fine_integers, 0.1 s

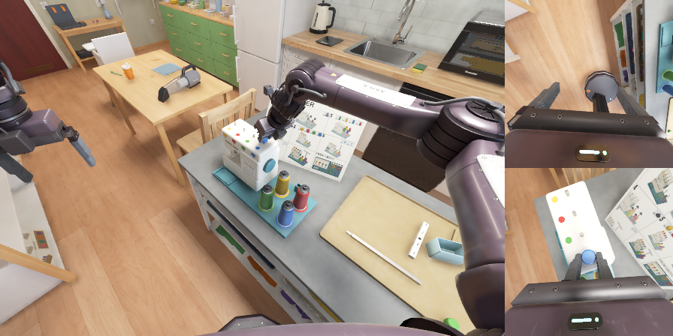R 673 -103 271, 43 19 -88, 42 -91 0, 27. L 466 385 396, -4 0 -100, 29 -96 -1, 110. Base. Head -6 48. Camera 135 -6 728, 66 -6 -75, -10 -100 0
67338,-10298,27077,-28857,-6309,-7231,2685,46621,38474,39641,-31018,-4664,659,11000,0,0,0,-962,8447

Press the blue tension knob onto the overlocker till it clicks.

67364,-10404,26696,-28859,-6301,-7236,53,46609,38460,39649,-31012,-4665,658,11000,0,2,0,-962,8447
